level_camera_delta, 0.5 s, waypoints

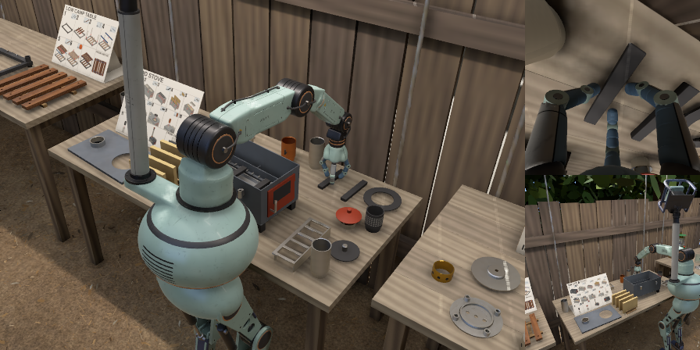R 277 1220 1698, 0 100 0, 73 0 -68, 44, tips 0 -29 147, 25 15 147, -27 16 146. Base. Camera 1902, 0 58 81, 100 0 0

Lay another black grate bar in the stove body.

R500509500500500500487t500502500i491495500m507496500
